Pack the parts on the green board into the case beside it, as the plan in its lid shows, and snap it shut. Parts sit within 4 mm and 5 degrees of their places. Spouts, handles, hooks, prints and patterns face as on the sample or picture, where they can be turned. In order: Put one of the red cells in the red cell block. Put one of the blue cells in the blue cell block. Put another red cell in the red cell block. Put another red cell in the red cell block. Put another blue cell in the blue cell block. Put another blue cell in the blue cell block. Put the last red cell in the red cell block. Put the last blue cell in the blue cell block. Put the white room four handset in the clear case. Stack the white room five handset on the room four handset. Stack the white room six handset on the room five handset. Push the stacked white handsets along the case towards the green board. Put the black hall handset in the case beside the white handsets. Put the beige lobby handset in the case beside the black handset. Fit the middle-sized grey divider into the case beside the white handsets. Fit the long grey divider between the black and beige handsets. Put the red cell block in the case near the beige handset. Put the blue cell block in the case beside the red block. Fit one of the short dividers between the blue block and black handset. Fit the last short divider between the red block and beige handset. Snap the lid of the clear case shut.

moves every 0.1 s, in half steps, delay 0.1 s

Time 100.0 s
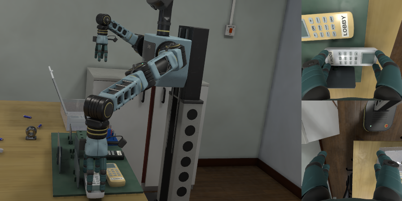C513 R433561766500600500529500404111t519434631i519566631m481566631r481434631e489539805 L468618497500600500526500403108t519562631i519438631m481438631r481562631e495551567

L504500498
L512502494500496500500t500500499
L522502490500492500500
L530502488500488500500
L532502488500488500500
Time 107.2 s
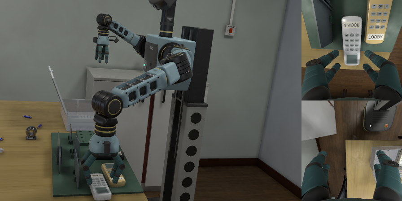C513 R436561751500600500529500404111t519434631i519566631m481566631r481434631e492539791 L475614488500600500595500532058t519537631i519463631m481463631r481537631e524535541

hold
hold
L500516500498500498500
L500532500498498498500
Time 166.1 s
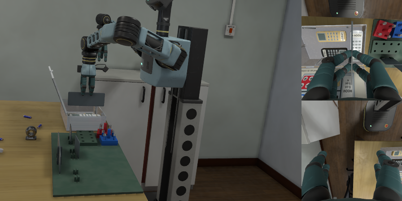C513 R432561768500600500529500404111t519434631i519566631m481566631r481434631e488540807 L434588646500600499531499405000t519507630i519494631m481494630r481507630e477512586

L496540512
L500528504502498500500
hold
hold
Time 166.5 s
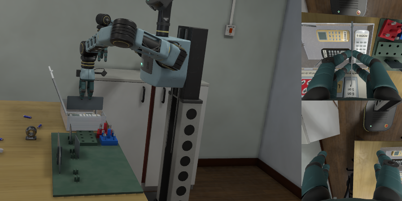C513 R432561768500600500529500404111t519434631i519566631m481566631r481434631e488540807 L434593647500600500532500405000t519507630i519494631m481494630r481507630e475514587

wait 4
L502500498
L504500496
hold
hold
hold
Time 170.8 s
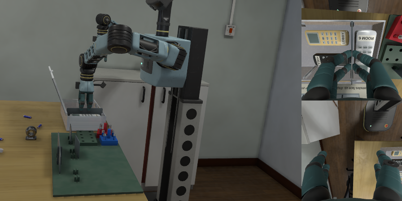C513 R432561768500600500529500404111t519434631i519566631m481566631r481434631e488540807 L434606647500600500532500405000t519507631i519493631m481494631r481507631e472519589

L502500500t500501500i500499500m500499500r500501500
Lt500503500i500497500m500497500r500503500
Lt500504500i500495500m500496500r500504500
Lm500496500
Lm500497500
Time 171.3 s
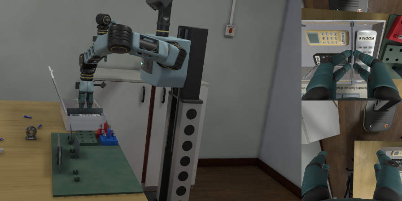C513 R432561768500600500529500404111t519434631i519566631m481566631r481434631e488540807 L434606647500600500532500405006t519511631i519489631m481490631r481511631e472519589

Lt500502500i500498500m500498500r500502500
L504498498m500498500
L504488498i500499500
L502478498i500499500
L502470502
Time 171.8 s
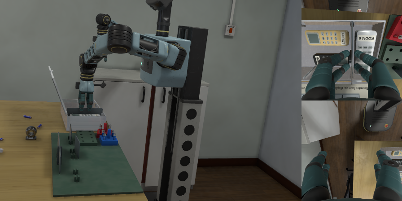C513 R432561768500600500529500404111t519434631i519566631m481566631r481434631e488540807 L434606647500600500532500405009t519513631i519487631m481487631r481513631e473519589

L500470504
L498478512
L494488520
L496496520
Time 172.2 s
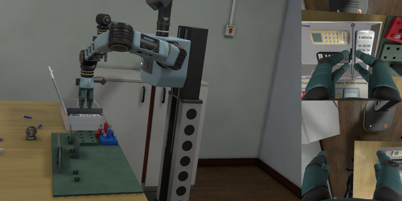C513 R432561768500600500529500404111t519434631i519566631m481566631r481434631e488540807 L433602648500600500532500405010t519513631i519487631m481487631r481513631e473517590

hold
L500500506502500502500
hold
hold
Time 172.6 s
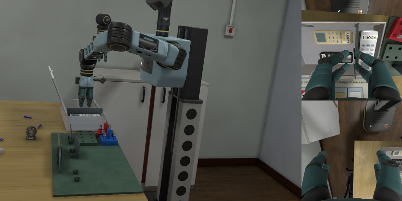C513 R432561768500600500529500404111t519434631i519566631m481566631r481434631e488540807 L433602650500600500532500405010t519513631i519487631m481487631r481513631e472518591

hold
L502498500500500500500
L502502500
L502508498
L502512498
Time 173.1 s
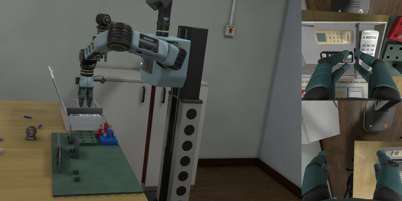C513 R432561768500600500529500404111t519434631i519566631m481566631r481434631e488540807 L433602651500600500532500405010t519513631i519487631m481487631r481513631e472518591

L502514498
L502516498
L502518498t500501500r500501500
L502520498
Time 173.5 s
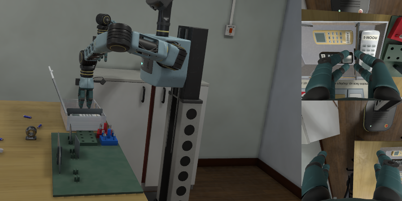C513 R432561768500600500529500404111t519434631i519566631m481566631r481434631e488540807 L433603650500600500532500405010t519513631i519487631m481487631r481513631e471519591

L502520498
L502520498t500501501
L502520498
L502518498
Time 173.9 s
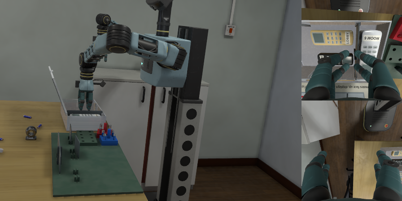C513 R432561768500600500529500404111t519434631i519566631m481566631r481434631e488539807 L433606650500600500532500405010t519513631i519487631m481487631r481513631e471520591

L502516498r500502501
hold
hold
hold
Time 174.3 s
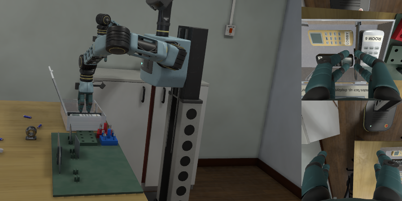C513 R432561768500600500529500404111t519434631i519566631m481566631r481434631e488539807 L433608650500600500532500405010t519513631i519487631m481487631r481514631e470521592

L504484498t500504500i500497500m500497500r500504501
L504466492t500505500
L502456480500504500500t500504500
L502460466500508500500t500501500r500501500
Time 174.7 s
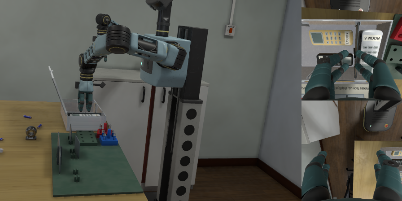C513 R432561768500600500529500404111t519434631i519566631m481566631r481434631e488540807 L433605649500600500531500405017t519518631i519484631m481484631r481517632e472519590

L500472450500518500500t500499500r500499499
L501486434500530500500
L501492406500546500500t500499500
L501498376500558500500
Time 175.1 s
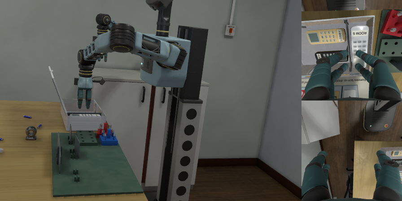C513 R432561768500600500529500404111t519434631i519566631m481566631r481434631e488540807 L432601641500600500519500402017t519517631i519484631m481484631r481516631e476518584

L499498348500566500500
L499500330500572500500e585512421
L499500322500576500500e587512429
L499500320498578500500
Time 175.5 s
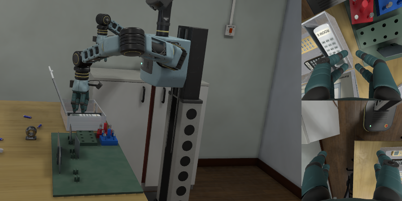C513 R432561768500600500529500404111t519434631i519566631m481566631r481434631e489540807 L432601617500600501483501401016t519516631i519484631m481484631r481516631e488520572

L499500318498578500500
L499500318498578500500
L502500316498578500500
L499500318498578502500
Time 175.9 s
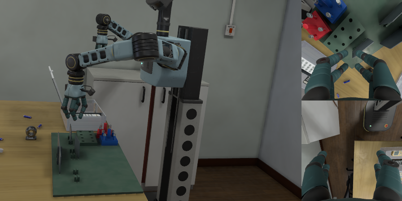C513 R432561768500600500529500404111t519434631i519566631m481566631r481434631e489540807 L431601590500600501445501416016t519516631i519484631m481484631r481516631e500523564

L500500316498578502500
L499500318498578502500
L499500326498574500500e508514496
L501500340498570500500e492512502
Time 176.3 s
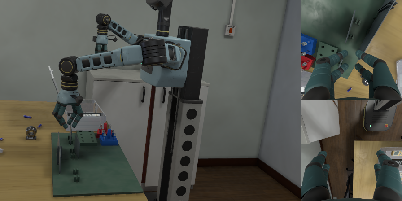C513 R432561768500600500529500404111t519434631i519566631m481566631r481434631e489539807 L431601563500600501417501445016t519516631i519484631m481484631r481516631e505527562

L499498372498560500500
L501500406498548502500
L499508434496532502500
L500518454
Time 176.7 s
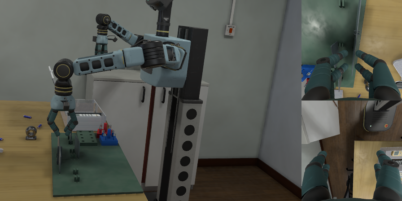C513 R432561768500600500529500404111t519434631i519566631m481566631r481434631e488540807 L431602545500600501405501470016t519516631i519484631m481484631r481516631e503529562

L500520470
hold
hold
hold
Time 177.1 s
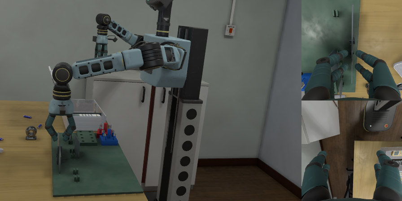C513 R432561768500600500529500404111t519434631i519566631m481566631r481434631e488540807 L431604542500600500404500473016t519516631i519484631m481484631r481516631e502530563

L502498500500500500500
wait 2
L500514502
L500526502
L500536502
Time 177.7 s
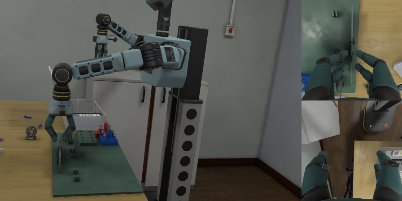C513 R432561768500600500529500404111t519434631i519566631m481566631r481434631e488540807 L430606542500600500404500473016t519516631i519484631m481484631r481516631e501531563

L500536502
L502528502
hold
hold
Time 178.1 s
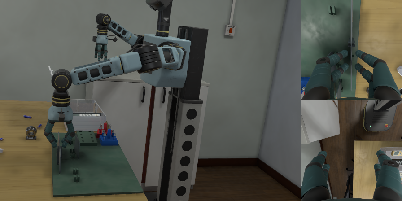C513 R432561768500600500529500404111t519434631i519566631m481566631r481434631e488540807 L430611542500600500404501473016t519516631i519484631m481484631r481516631e500532563

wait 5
L500498502
hold
hold
hold
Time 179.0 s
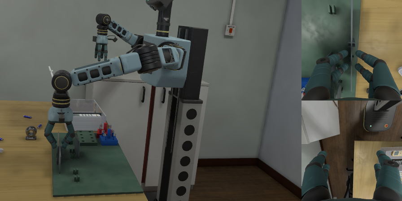C513 R432561768500600500529500404111t519434631i519566631m481566631r481434631e488540807 L430611542500600500404500473016t519516631i519484631m481484631r481516631e500533563

hold
Lt500495500i500506500m500505500r500496500
hold
Lt500495500m500505500r500496500
Lt500495500i500506500m500505500r500496500
Lt500495500i500506500m500505500r500496500
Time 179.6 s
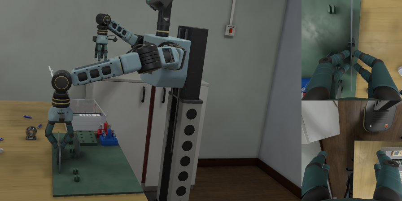C513 R432561768500600500529500404111t519434631i519566631m481566631r481434631e488540807 L430611542500600500404500473006t519511631i519489631m481489631r481512631e500533563

Lt500495500i500506500m500505500r500496500
Lt500499500i500501500m500505500r500496500
Lm500500499r500498500
Lt500492496i500512494m500509495r500491496
Lt500486493i500521489m500519490r500482491
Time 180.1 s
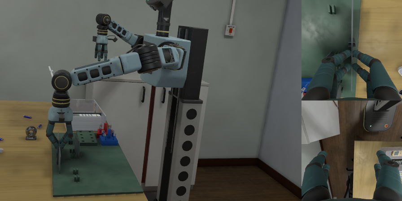C513 R432561768500600500529500404111t519434631i519566631m481566631r481434631e488540807 L430611542500600500404500473000t519507631i519493631m481493631r481508631e500533563

Lt500482490i500527483m500525485r500476485
Lt500483491i500526484m500524486r500477486
L502486500
L502462500
L504428504
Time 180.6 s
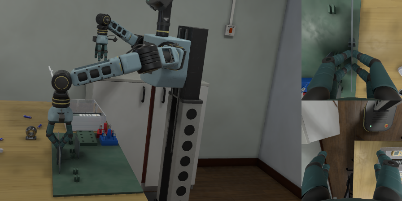C513 R432561768500600500529500404111t519434631i519566631m481566631r481434631e488540807 L430610542500600500404500473000t519507631i519494631m481494630r481507630e500532563

L508394510
L514372524
L526368544
L534382558500510500500e550458488
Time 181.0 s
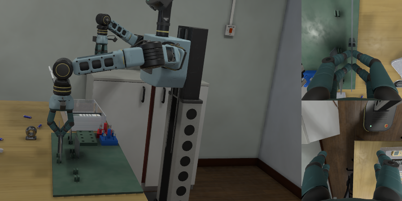C513 R432561768500600500529500404111t519434631i519566631m481566631r481434631e488540807 L431595544500600500404500473000t519507631i519494631m481494630r481507630e506526561

L535408564500526500500e548466490
L537434568500548500500
L541454574500568498500
L549466588502584498500
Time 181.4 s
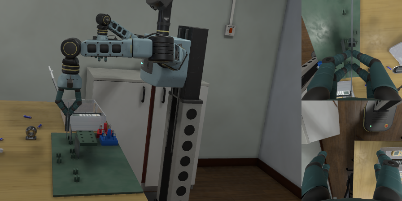C513 R432561768500600500529500404111t519434631i519566631m481566631r481434631e489539807 L436581553499600499401499487000t519507631i519494631m481494630r481507630e514522560

L557476604502592498500
L563484619502598498500
L569490631500598498500
L565494641500598500500
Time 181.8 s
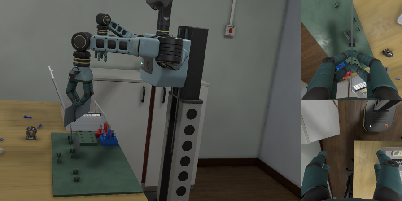C513 R432561768500600500529500404111t519434631i519566631m481566631r481434631e489539807 L444578569500600499406500533000t519507631i519494631m481494630r481507630e521523558

L559498648502598498500e510494500
L545500650502598498500
L529500646502596498500
L513500642502594498500
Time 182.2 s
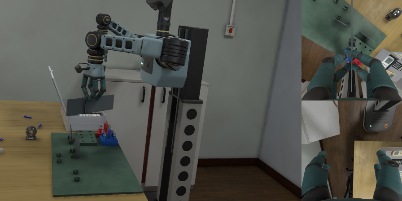C513 R432561768500600500529500404111t519434631i519566631m481566631r481434631e488540807 L452577590500600499434501575000t519507631i519494631m481494630r481507630e520522559

L497500638502594498500
L483502638502596498500e400460535
L467500640502598498500
L455502644502598498500
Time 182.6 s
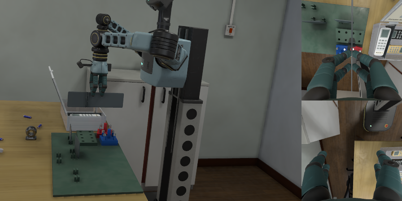C513 R432561768500600500529500404111t519434631i519566631m481566631r481434631e488539807 L451577611500600498477501597000t519507631i519494631m481494630r481507630e507516563

L447500648502598500500
L443502652504598500500
L439500652504598500500e377488601
L439500652504598500500e385496609
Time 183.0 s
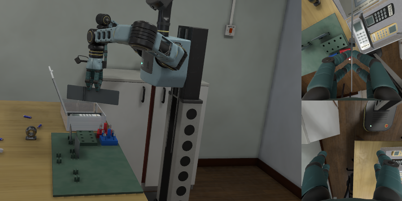C513 R432561768500600500529500404111t519434631i519566631m481566631r481434631e488539807 L443577632500600498527502596000t519507631i519494631m481494630r481507630e487513575

L439500650502598500500e395502615
L445502642502598500500e409512613
L451506626502598500500e425518603
L461510602504594500500e443522588
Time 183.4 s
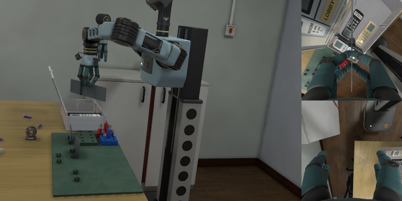C513 R432561768500600500529500404111t519434631i519566631m481566631r481434631e488540807 L433577654501600498570501571000t519507631i519494631m481494630r481507630e472513593

L471512578504584502500
L475520564504564502500
L478528560
L478540556
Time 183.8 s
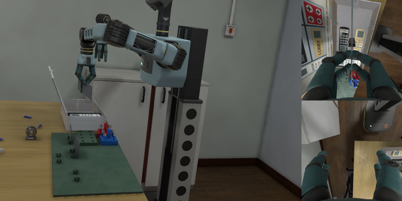C513 R432561768500600500529500404111t519434631i519566631m481566631r481434631e488540807 L428579667500600499593500537000t519507631i519494631m481494630r481507630e466517602

L482554552
L486562540500502502500
L492566526
L496556512
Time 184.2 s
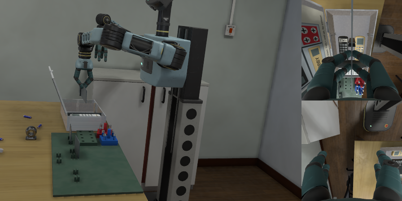C513 R432561768500600500529500404111t519434631i519566631m481566631r481434631e488540807 L425587674500600499595500532000t519507631i519494631m481494630r481507630e463521610

hold
hold
L504506500
hold
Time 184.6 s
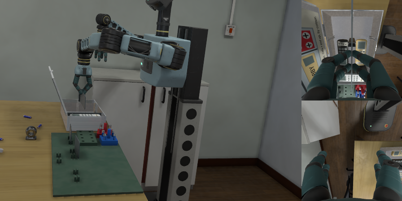C513 R432561768500600500529500404111t519434631i519566631m481566631r481434631e488540807 L424593675500600499595500532000t519507631i519494631m481494630r481507630e462524611

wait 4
L502498498
hold
hold
L502500496
L504502494502500500500
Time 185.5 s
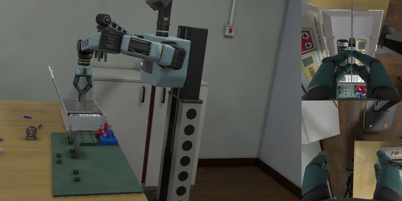C513 R432561768500600500529500404111t519434631i519566631m481566631r481434631e488540807 L424593675500600499595501532000t519507631i519494631m481494630r481507630e462524610

L504506494504502500500t500484492r500477485
L504510494
L502514496
L502514498
